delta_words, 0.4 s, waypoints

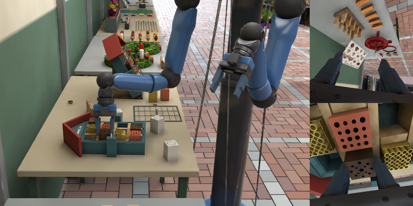R -196 712 1465, 0 97 -25, 100 0 1, 48. L 230 391 1124, -43 71 -56, 79 0 -61, 72. Base. Camera 797, 1 36 93, 100 -2 0

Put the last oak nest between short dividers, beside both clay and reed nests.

R down 6 tipaway 0 open 15 L right 0 tipaway 0 B500500500
